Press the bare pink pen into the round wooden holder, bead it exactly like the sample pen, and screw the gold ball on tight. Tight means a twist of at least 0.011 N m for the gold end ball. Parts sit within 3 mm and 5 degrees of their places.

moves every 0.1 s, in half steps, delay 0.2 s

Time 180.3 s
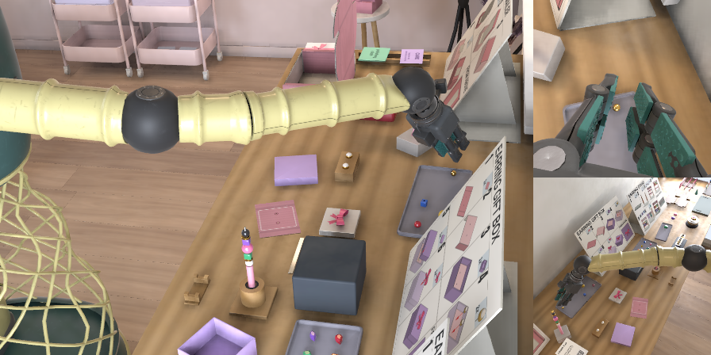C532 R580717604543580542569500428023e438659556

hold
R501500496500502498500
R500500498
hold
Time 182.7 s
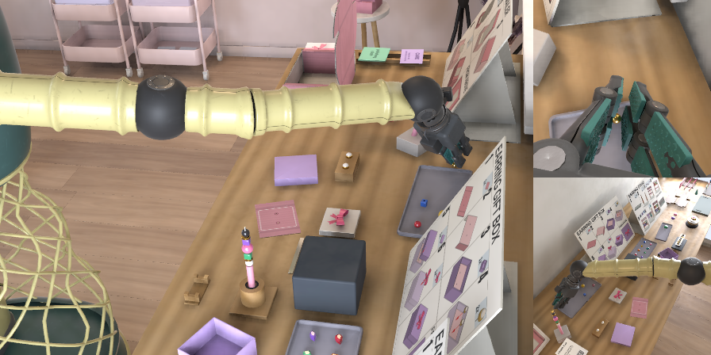C532 R582720605543580541570499428011e439661566

R456452462502514500500
R448466454502520500500
R438472443502522500500
R426474434501524502500
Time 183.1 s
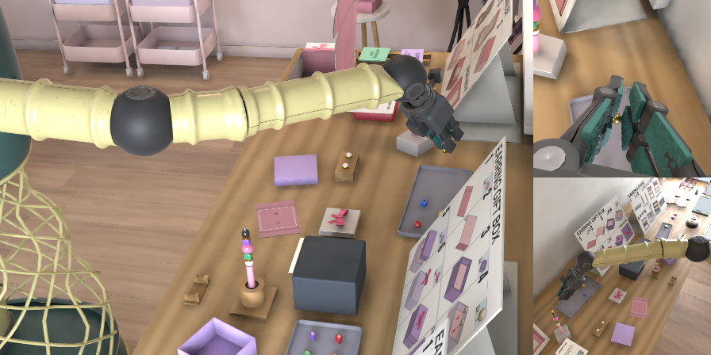C532 R574708598547580537563499422011e435653540

R419474430501524502500
R419476430501524502500
R421478428500526502500
R423476429500526502500
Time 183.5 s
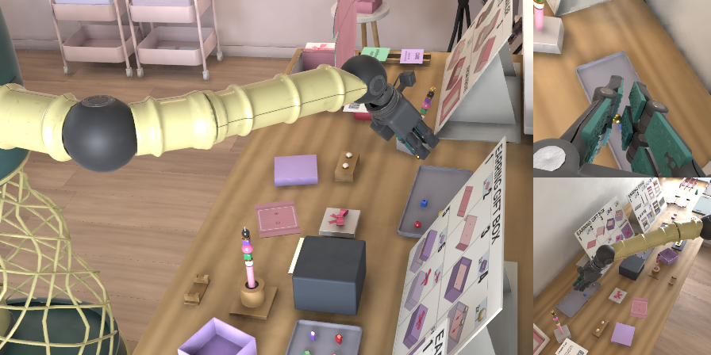C532 R557702584554579528547499412011e425642512

R421474430500526502500e438466420
R421474428501526502500
R421478428501526502500
R421476428500526502500
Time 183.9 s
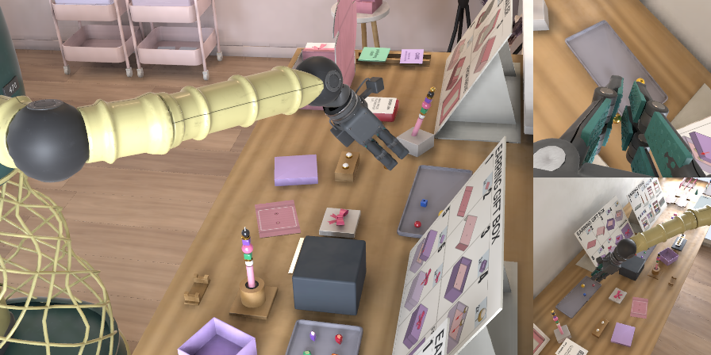C532 R540696568558579517529499404011e411633493

R421474430500526502500
R421474430500528502500
R421476428500528502500e435488448
R423476429500526502500e432492450
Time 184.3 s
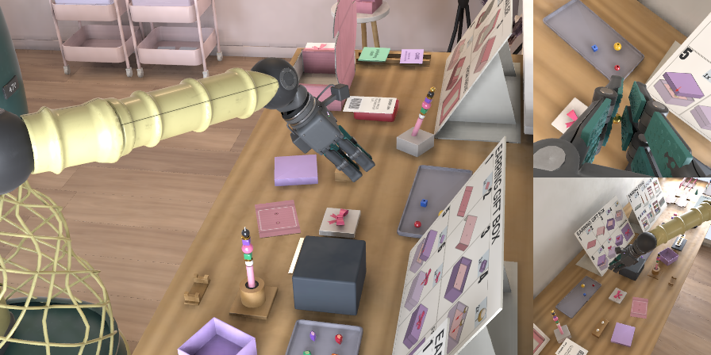C532 R520690550561579504506500400011e393626475

R423478429500526502500e428490451
R421476428500526502500e429494455
R419480430500526502500
R419484428498526501500
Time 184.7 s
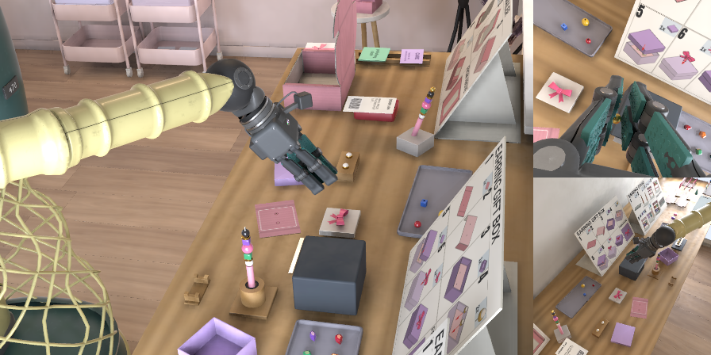C532 R502685535560580492487500401011e377624464

R423492431498518501500
R428498434500508502500
R442502446500504500500
R458504462
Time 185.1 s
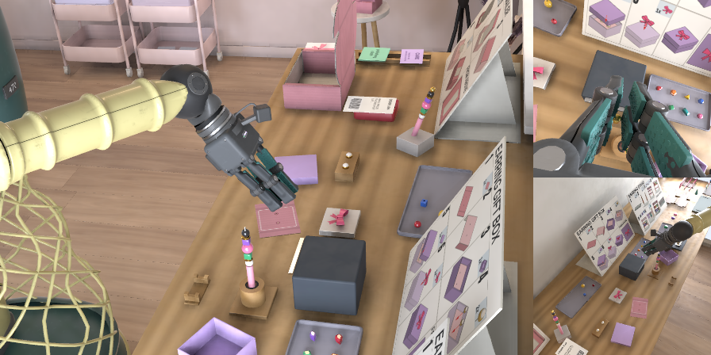C532 R487684522559580484475500403011e364624457

R480504482500502502500
R495500495
hold
hold
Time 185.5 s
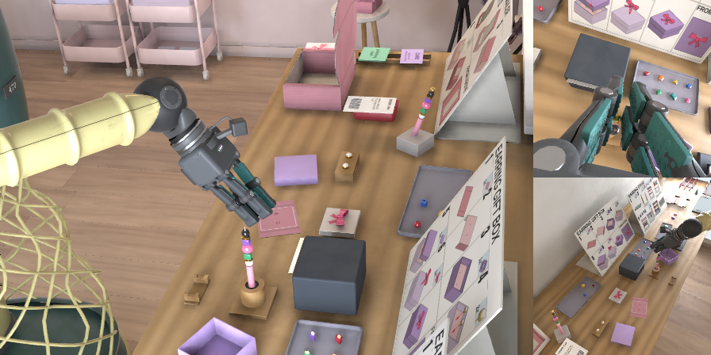C532 R479684515558580484473500404011e351626452

hold
R496500501
R491502502
R487502501
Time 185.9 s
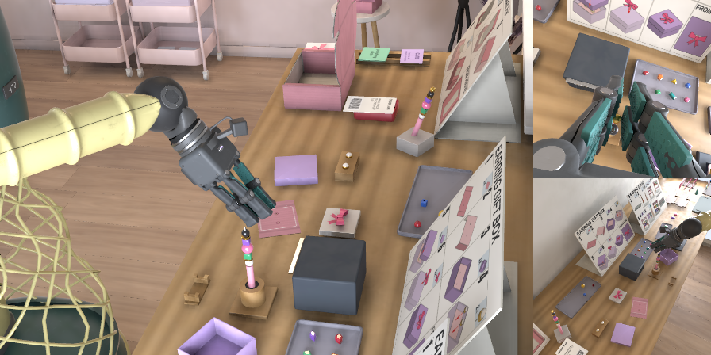C532 R479684514558580484473500404011e351626452

R487502501
R489502501
R493504502
R498506501
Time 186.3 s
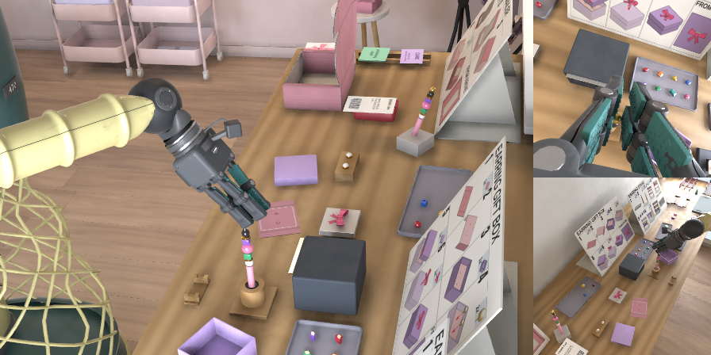C532 R477685514558580484473500404011e350626451

R500506502
R500506502
hold
R500502500
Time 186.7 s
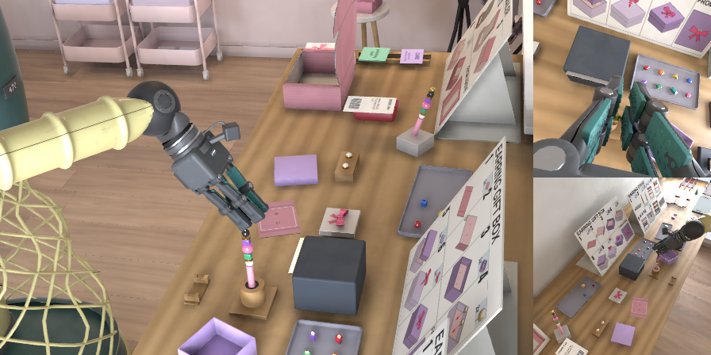C532 R476686515558580484473500404011e349627451

hold
hold
R500502500500500500515
hold
hold
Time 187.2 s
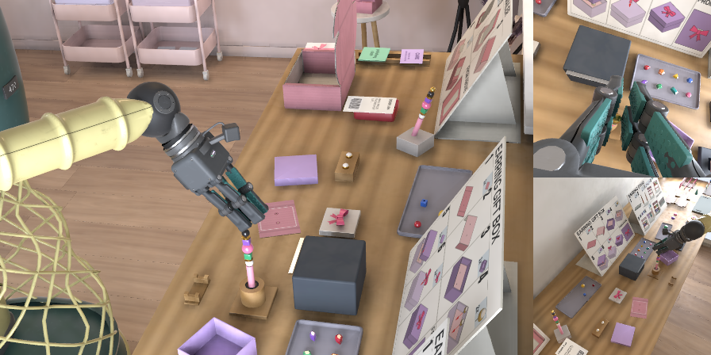C532 R476686515558580484473500404012e349627451

hold
R501500502502500509500
R502504500507500529500e530490512
R502508500513500547500
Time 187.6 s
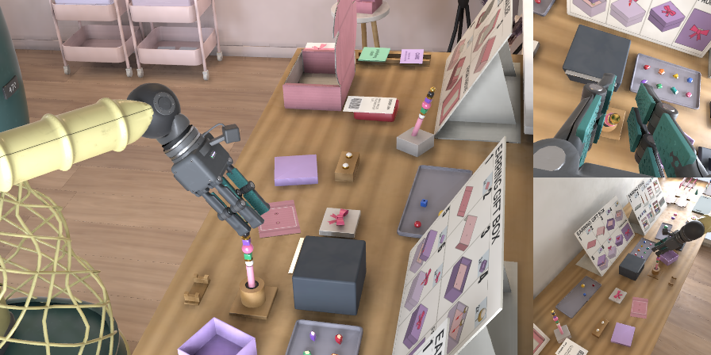C532 R476687514556581484473500404026e350627451

R502508500515500555500
R500504502515500555500
R499504504515500555500e570490532
R499502504513500547500
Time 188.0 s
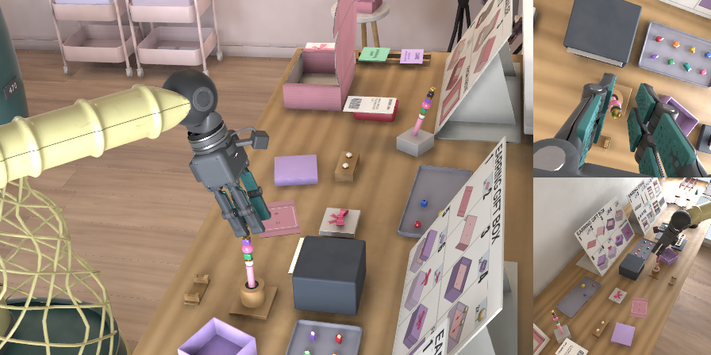C532 R476689514526596492473500404026e358623455

R500500502506500524500
hold
R498498501500500502500
hold
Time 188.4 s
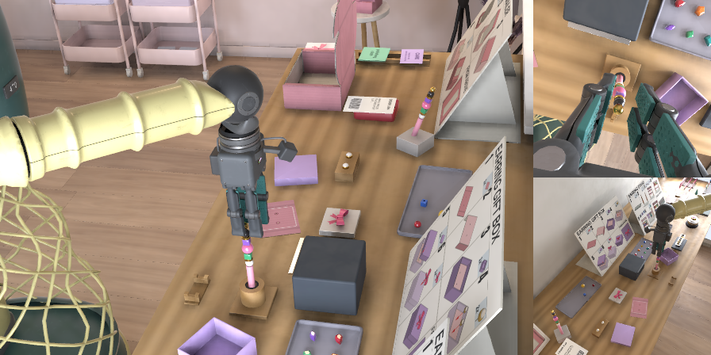C532 R476689514500600500473500404026e370622460

hold
hold
R499498504500482500500
R500498506500460500500
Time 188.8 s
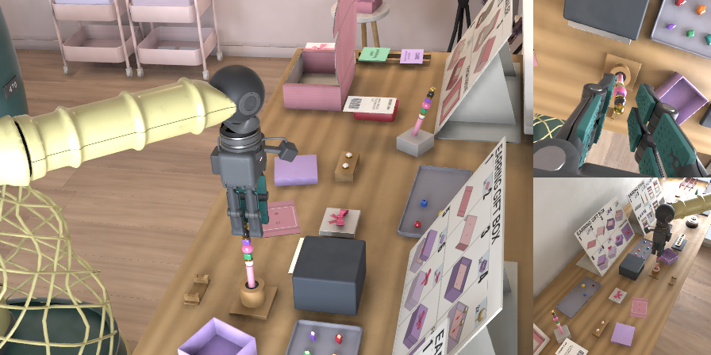C532 R476689514500600500474500404026e370622460

R502500509500438500500
R500500508500422500500
R498498508500412500500e499510498
R496498509500404500500e500514498
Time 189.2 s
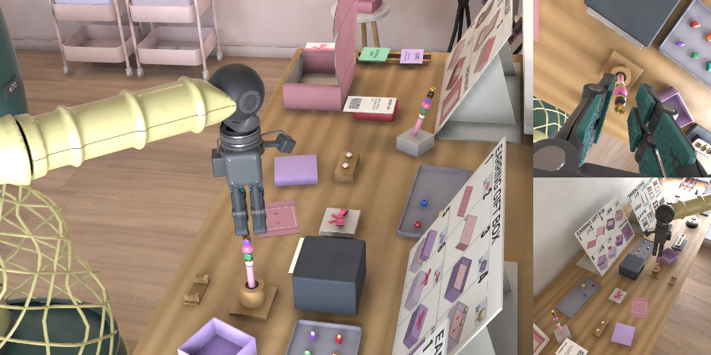C532 R476689516500600500518500402026e371622461

R496500509500400500500
R494500507500402502500
R492500506500402502500
R492500506500402500500
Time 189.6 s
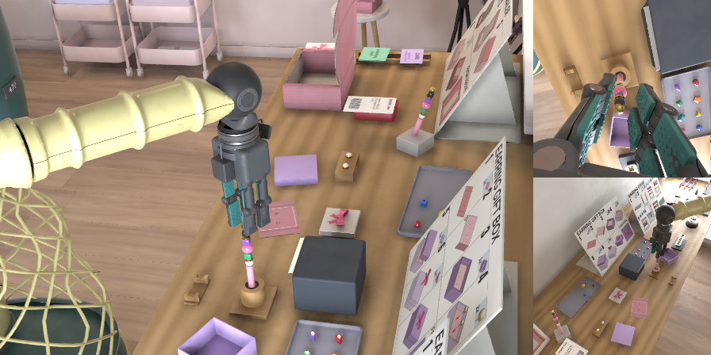C532 R475689517500600500574500433026e371624460

R491500502500402500500e491512494
R492498500500400502500e491512494
R492498500500400502500e497508497
R492498500500402500500
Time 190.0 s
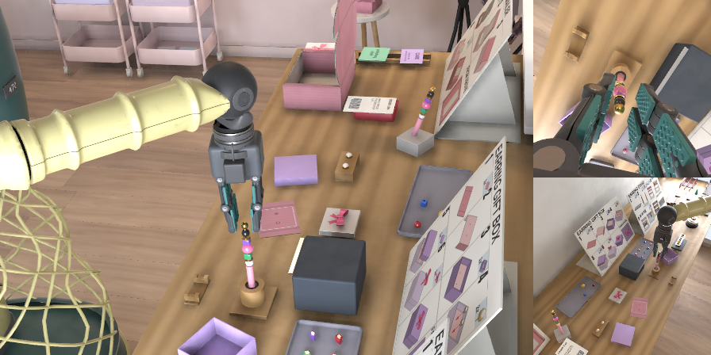C532 R473689518500600500600500503026e370625460

R492500498500408500500
R495500497500416502500
R497500497500434502500
R499500498500452500500
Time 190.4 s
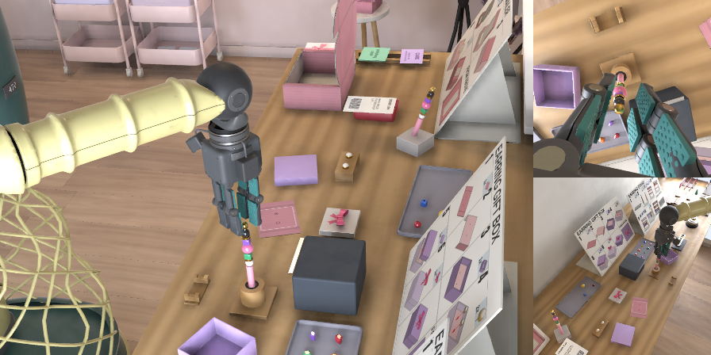C532 R472689517500600500573500569026e368626459

R498498500500474500500
R500498500500492500500
hold
R500500502
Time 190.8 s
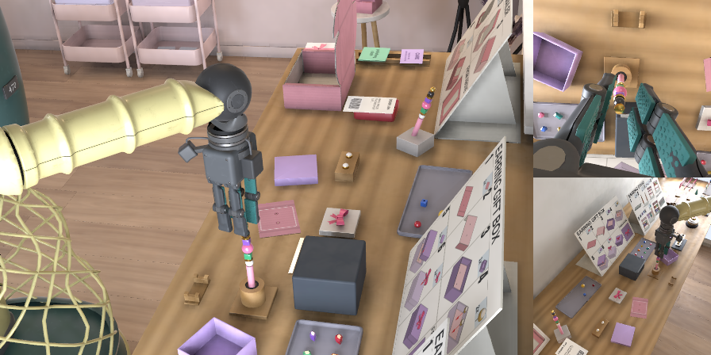C532 R471689517500600500548500587026e367626458

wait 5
R500498500
hold
hold
hold
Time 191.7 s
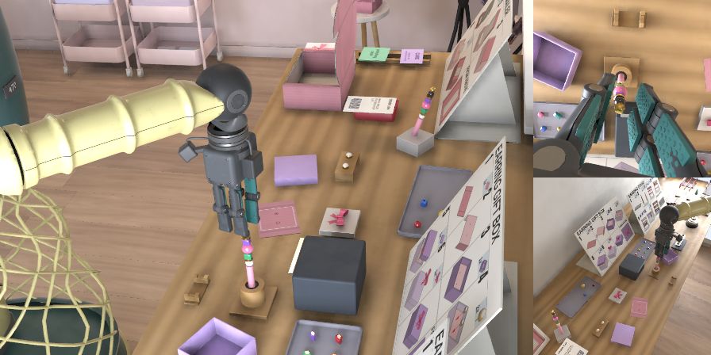C532 R471689516500600500549500587026e367626458

R500500502500500500484
hold
hold
hold
R500500502500506500500
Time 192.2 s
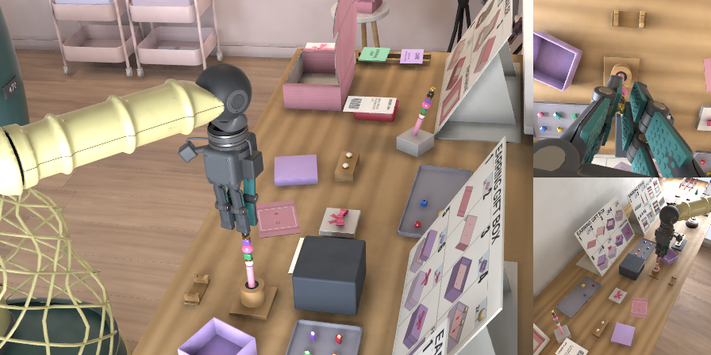C532 R471689516500600500549500587012e367626458

R500502502500514500500e502506500
R500502502500526500500
R501502502500536500500
R501500504500544500500
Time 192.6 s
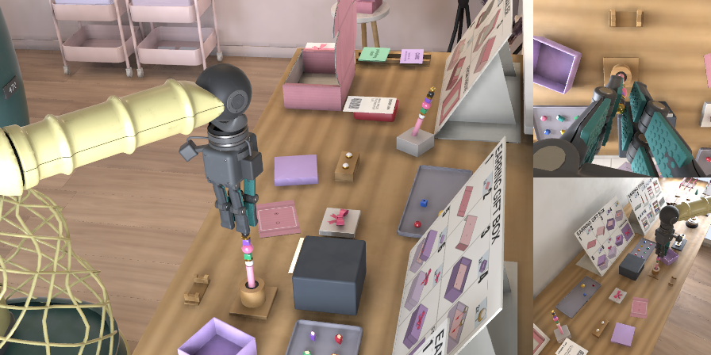C532 R471689517500600500558500581012e367626458

R501500504500550500500
R503500505500550500500
R503500503500550500500e504504501
R503500503500552500500
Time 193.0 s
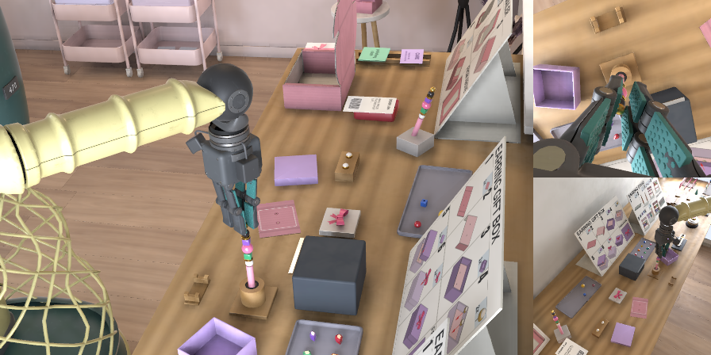C532 R472690517500600500583500555012e368625459

R503500503500552500500
R503500503500550500500
R503500503500550500500
R504498501500552500500
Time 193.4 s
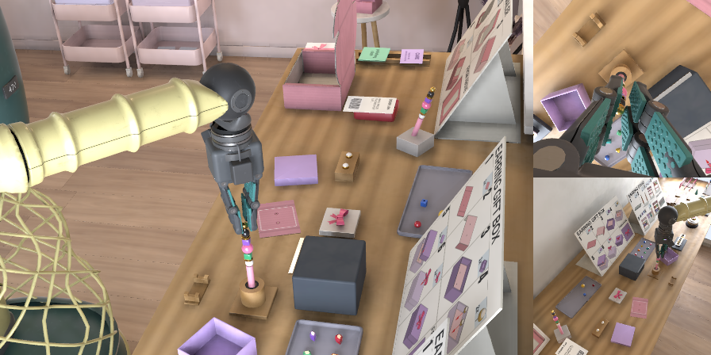C532 R473690518500600500597500524012e369625459

R504498501500552500500
R504498501500550500500e502504500
R502498500498550500500
R502498499498552500500
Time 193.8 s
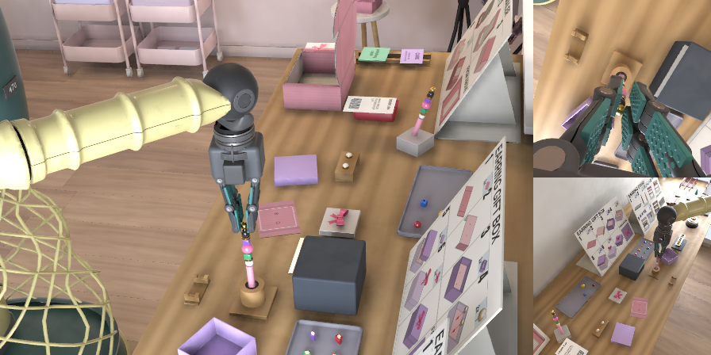C532 R474690518500600500599500484012e370624460

R504498501500552500500
R504498501500552500500
R502498499500550500500
R502498499500550498500
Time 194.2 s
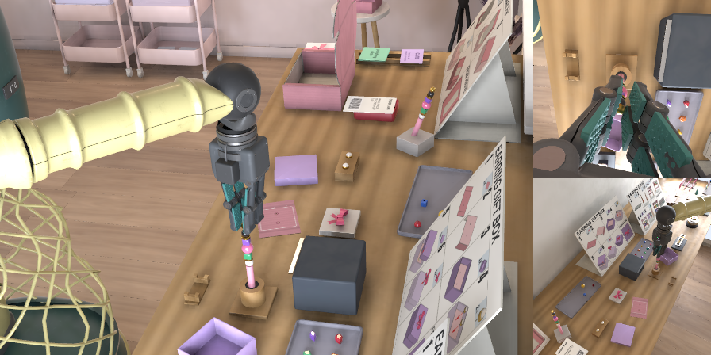C532 R475690517500600500582500442012e371624460

R502498499500552498500e500502500
R502498499500552500500
R502498499500550500500
R500498498500550500500
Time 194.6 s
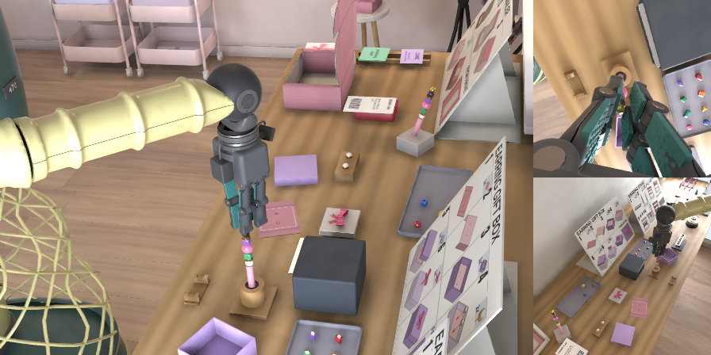C532 R475690517500600500557500418012e370623460

R500498498500550500500
R500498498498552500500
R500498498498552500500e502502500
R500498498500550500500
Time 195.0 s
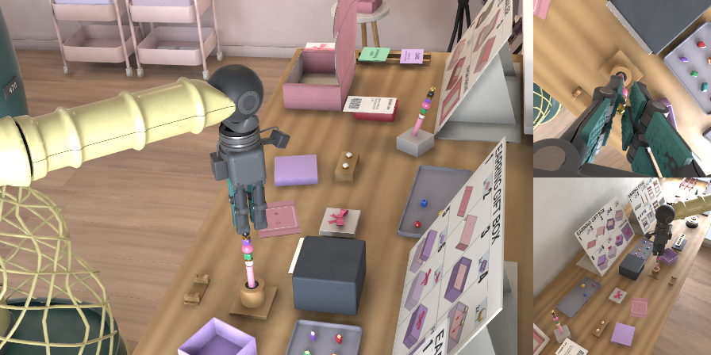C532 R476690516500600500516500401012e371622461

R499500496500550500500
R499500496500552500500
R499500498500552500500
R499500498500550500500
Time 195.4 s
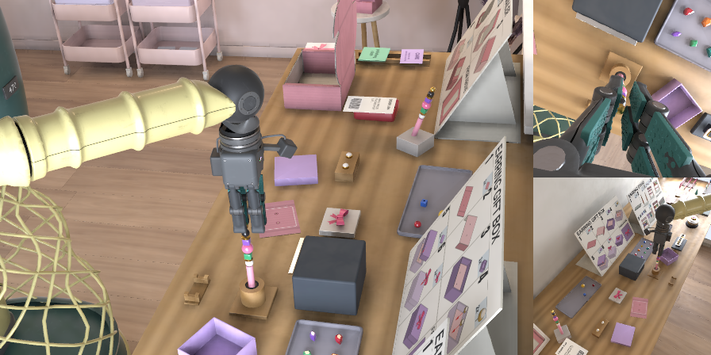C532 R476690515500600500477500403012e370622460

R499500498500550498500
R499500498500552498500
R497498497500552500500e495504497
R497498497500550500500
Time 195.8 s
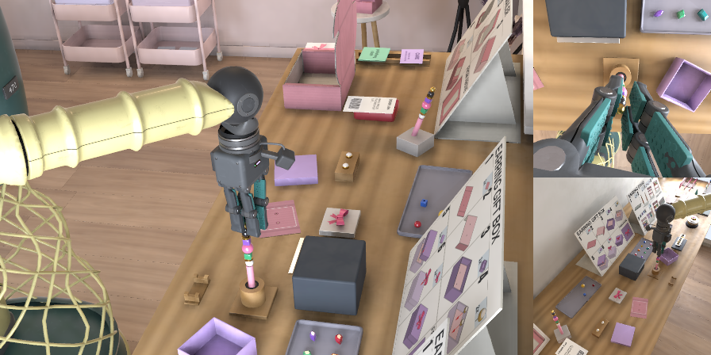C532 R476690514500600500445500417012e370621460

R497498497500550500500
R496498499500550500500
R496498499500546500500
R498498500500538500500
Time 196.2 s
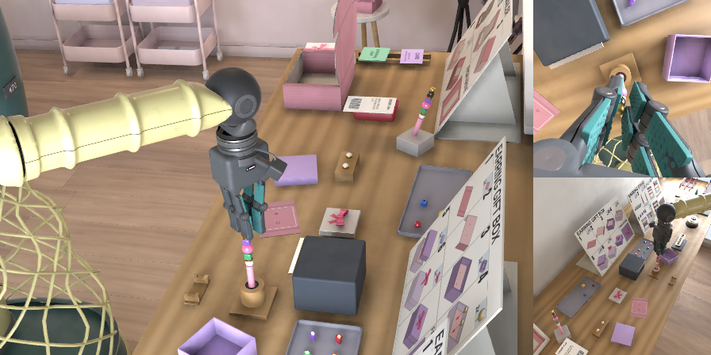C532 R475690513500600500414500448012e369621460

R498498500500530500500
R498498500498520500500
hold
R500500502500502500500
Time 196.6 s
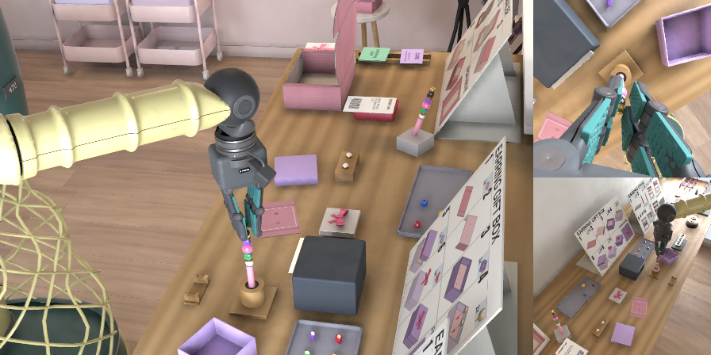C532 R474690513500600500405500469012e368620460

hold
hold
R500500502500500500514
hold
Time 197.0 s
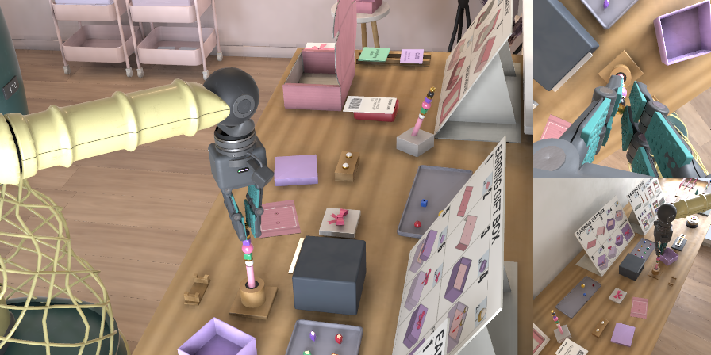C532 R474690513500600500404500471012e368620460

hold
hold
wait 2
R502498500500478500500
R503496503500456500500e506508501
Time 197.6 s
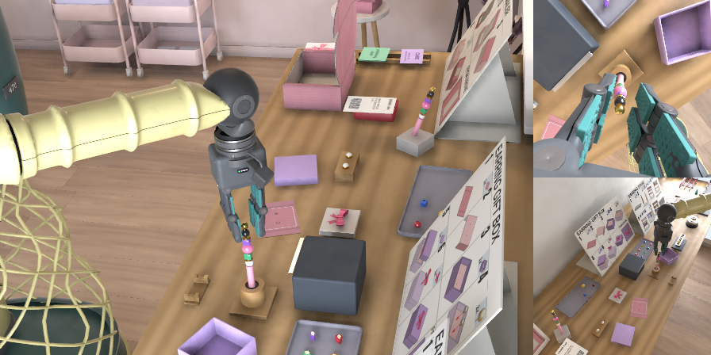C532 R474690513500600500404500471026e368620460

R505496505500436500500
R505498505500418500500
R504498507500406502500
R504500509500402502500e508510502
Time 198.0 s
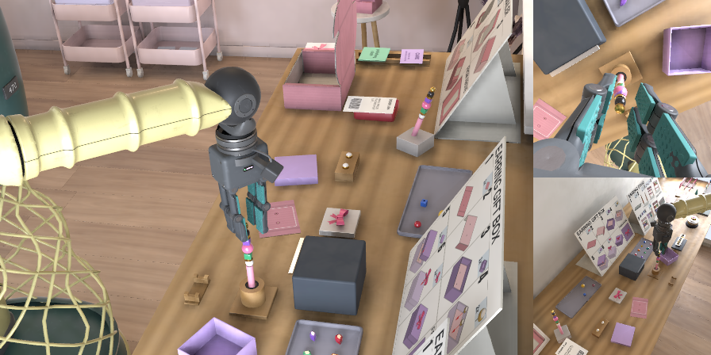C532 R475689513500600500418500443026e369621460

R503500511500400500500
R502500509500400500500
R499498510500400500500
R497498512500400500500e504508501
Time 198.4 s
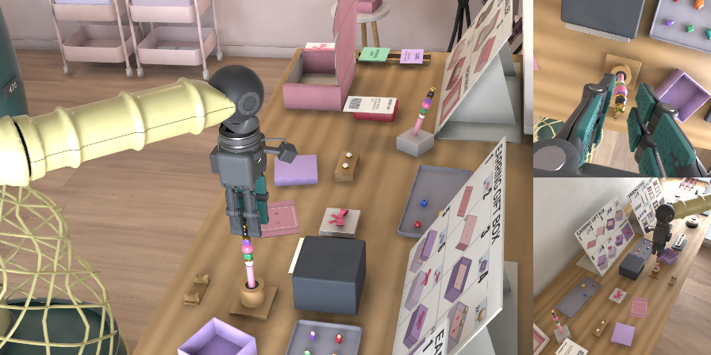C532 R476689515500600500478500402026e370622460

R496500509500400500500e499510498
R494500507500400500500e499508498
R494498507500400500500e497506497
R492500506500400502500e497506497
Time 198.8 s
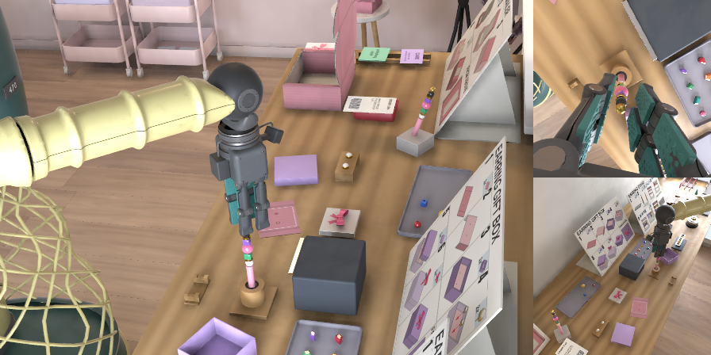C532 R475689517500600500552500415026e371623460

R493500504500400502500e497506497
R491498502500400500500
R492498500500400500500
R492498500500400500500e495508497
